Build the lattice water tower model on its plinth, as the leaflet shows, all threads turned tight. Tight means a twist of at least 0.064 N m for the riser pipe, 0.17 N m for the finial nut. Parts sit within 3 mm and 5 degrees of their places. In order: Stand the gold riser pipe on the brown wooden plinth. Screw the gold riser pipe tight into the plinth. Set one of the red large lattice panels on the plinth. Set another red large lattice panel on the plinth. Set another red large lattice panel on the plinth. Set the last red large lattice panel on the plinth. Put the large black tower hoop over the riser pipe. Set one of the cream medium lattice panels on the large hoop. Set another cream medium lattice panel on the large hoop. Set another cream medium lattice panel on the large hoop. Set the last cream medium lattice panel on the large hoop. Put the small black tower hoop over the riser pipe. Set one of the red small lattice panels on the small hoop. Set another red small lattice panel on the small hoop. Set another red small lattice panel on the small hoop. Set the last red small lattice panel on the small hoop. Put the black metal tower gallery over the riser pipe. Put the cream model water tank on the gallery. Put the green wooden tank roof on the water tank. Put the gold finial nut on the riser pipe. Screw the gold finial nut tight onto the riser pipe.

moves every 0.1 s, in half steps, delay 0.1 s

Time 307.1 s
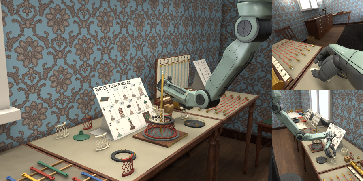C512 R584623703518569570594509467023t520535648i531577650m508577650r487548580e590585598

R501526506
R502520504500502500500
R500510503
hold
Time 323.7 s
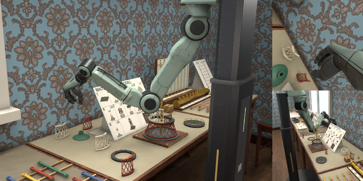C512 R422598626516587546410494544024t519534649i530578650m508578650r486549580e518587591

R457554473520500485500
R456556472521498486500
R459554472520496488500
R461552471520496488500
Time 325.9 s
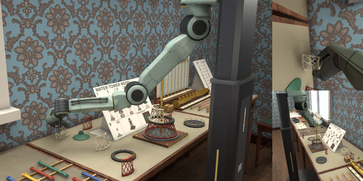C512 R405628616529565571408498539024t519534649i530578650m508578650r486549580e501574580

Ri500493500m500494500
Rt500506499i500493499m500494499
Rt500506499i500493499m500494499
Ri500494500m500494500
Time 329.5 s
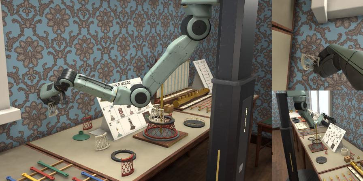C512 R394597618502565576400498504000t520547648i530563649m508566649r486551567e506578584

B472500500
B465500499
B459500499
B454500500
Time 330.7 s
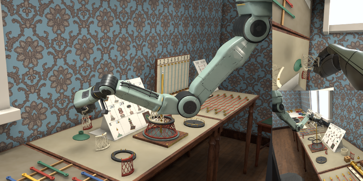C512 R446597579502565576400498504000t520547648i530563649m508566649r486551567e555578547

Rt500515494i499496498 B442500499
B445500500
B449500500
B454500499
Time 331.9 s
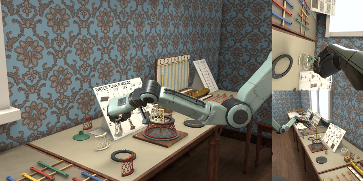C512 R484597550502565576400498505000t519547648i530564649m508566649r486551567e596579516

hold
hold
R518496509500496500500
R534496522500492497500
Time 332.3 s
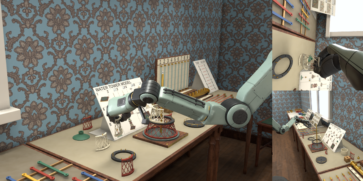C512 R484597551502565576400498504000t519547648i530564649m508566649r486551567e596578516

R552496534498488496500
R569494542497482495500
R580492547496476492500
R588490550498474493500
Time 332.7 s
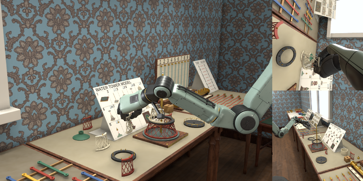C512 R497596558495567574400501492000t519547648i530564649m508566649r486551567e607586521

R591492553498474493500
R593494554496474492500
R591494555495472493500
R590494557495472493500
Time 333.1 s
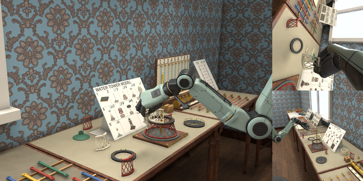C512 R517594570482569570405505470000t519547648i530564649m508566649r486551567e624594528

R586494559497474495500
R582494558495474496500
R576496559495474496500
R570498564496474499500
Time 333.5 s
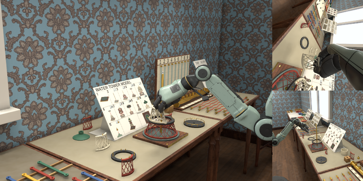C512 R533593580471571564412506453000t519547648i530564649m508566649r486551567e637598533

R563498566496476499500
R557500569496476499500
R551502577497474500500i499496499m500492496
R541506589496472502500
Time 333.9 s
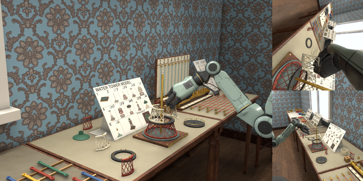C512 R548592596456573553425504434000t519547648i530564649m508566649r486551567e642598539

R532508600496472505500
R516510605497474507500
R499512604498476509500
R485512596501482508500
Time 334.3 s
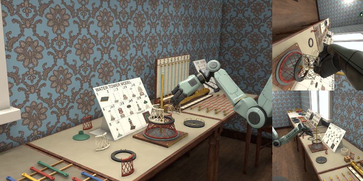C512 R553594617442571540441498419000t520548648i530564649m509566649r486551567e640594554

R476512581502486507500
R476510558502488507500
R481508539502492504500
R485512516
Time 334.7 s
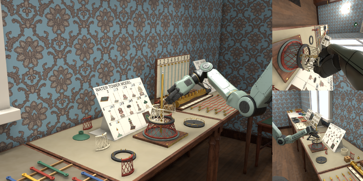C512 R548597633433567533452495413000t520548648i530564649m509566649r486551567e635586570

R488516496502500501500
R493512489
hold
hold
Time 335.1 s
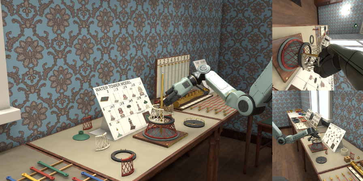C512 R545599633433566533452496412000t519548648i530564649m509566649r486551567e634585571

hold
R496502492501500496500
R491506485501500493500
R493504489
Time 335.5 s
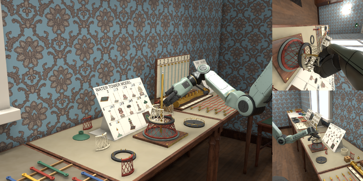C512 R545600632434567534452497412000t519548648i530564649m509566649r486551567e634585570

hold
R500498500
hold
R500500500
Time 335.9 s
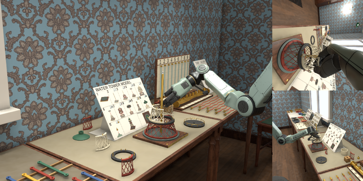C512 R544600631435568534452498412000t519548648i530564649m509566649r486551567e633585570

R500504500
R499510502500500497500
R500514500
R498514499
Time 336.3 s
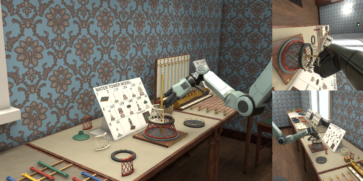C512 R544602631436569534452498412000t520548648i530564649m509566649r486551567e633585570

hold
R500502500
hold
hold
Rt501511497i500496499m499494498
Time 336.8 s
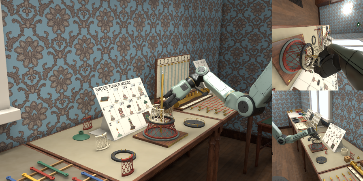C512 R544603631436569534452498412000t519548647i530565649m509566649r486551567e633585569

Rt500504499i500499500m500498499
Rt500499500i499500500m500501500
Ri500501500
Rm500501500
Rt500499500i500501500m500501500
Rt500497500i500503500m500503500
Rt500496500i500505500m500504500
Rt500497500i500503500
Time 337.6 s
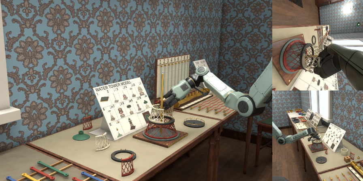C512 R544604631436569534452498412004t519545648i530567650m509569649r486551567e633586569

Rt500499500
hold
hold
R500490500501500506500t501497500i500503500m500503500r500499504
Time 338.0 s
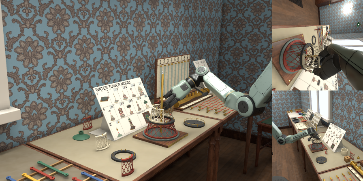C512 R544604631436569534452498412010t518542648i530570650m509572649r486551567e633586569

R500482497502500510500t501494500i500506500m500505500r500499506
R504478495503498513500t501493500i501506500r500499507
R505476494502498514500t500495501m499503501r500499507
R509474495502500514500r500499506
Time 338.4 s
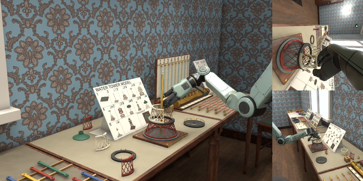C512 R544600631431564534453496412019t519537648i530575650m509576649r486550573e634586568

R513472493503502513500i500501500r500499504
R523474485498506506500r500499502
R530480473490512500500
R531484458485520496500r500500501
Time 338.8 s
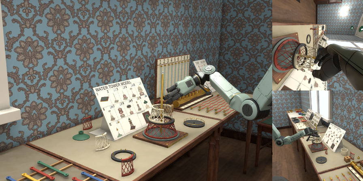C512 R547594629427559536451493413024t519535649i531577650m508578650r486549579e638589565

R527488444479524494500
R511496435478524492500
R496506435476526491500
R479512440473526492500
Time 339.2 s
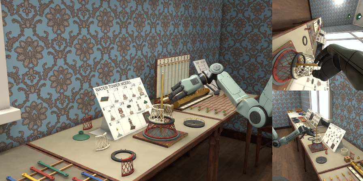C512 R553592617437567539437484424024t519535649i531577650m508578650r486549580e642594554

R468514441473524492500
R458518443475524493500
R450518447474526494500
R443520449474524494500
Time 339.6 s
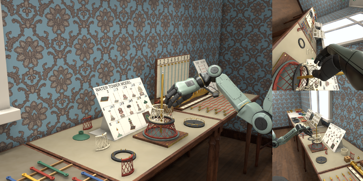C512 R547595604449578536422475443024t519535649i531577650m508578650r486549580e643597545

R437520454474524494500
R430520459474526494500
R428518462474526494500
R424518464475526496500
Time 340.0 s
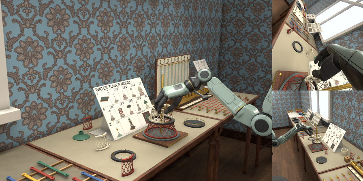C512 R533600593460588528411470466024t519535649i531577650m508578650r486549580e639597541

R421518467475526496500
R419516470475526496500
R415514475475526496500
R412514478476528498500
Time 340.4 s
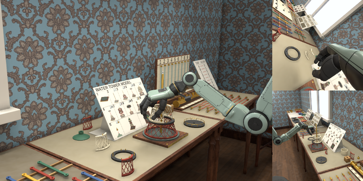C512 R516605585469594517405470491024t519535649i531577650m508578650r486549580e629594542

R410514481477528500500
R410512484478528498500
R409510489478530498500
R408510493480532499500
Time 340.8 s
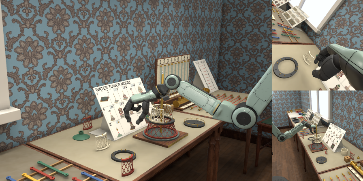C512 R497608581474596505405474517024t519535649i531577650m508578650r486549580e615588543

R410512497480532499500
R413514499482532501500
R418516503483530499500
R429524505486528499500
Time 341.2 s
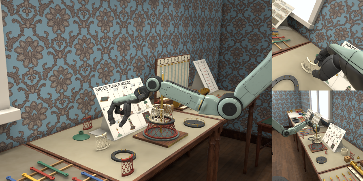C512 R477611579476597495412480544024t519535649i531577650m508578650r486549580e599578544

R444530506489526501500
R463534504492522501500
R479532504494516501500
R492520504
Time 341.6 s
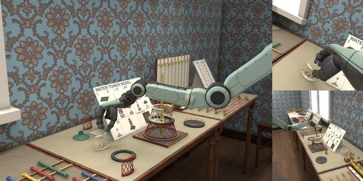C512 R464617579475596490422486561024t519535649i531577650m508578650r486549580e587567545

hold
hold
R502500501
hold
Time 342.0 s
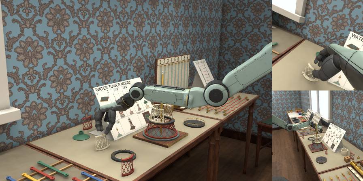C512 R463620580475596490424487564024t519535649i531577650m508578650r486549580e586565545

hold
hold
R500500503
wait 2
R500500500
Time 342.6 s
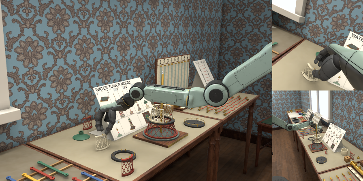C512 R463620580475596490424487564024t519535649i531577650m508578650r486549580e586565545

hold
R501508498
R500524497
R498534496
R495536496
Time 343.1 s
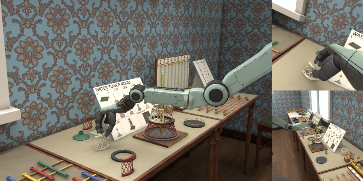C512 R463624580475596490424487564024t519535649i531577650m508578650r486549580e585565545

R497528497
R500512497499500502500
R501502498
hold
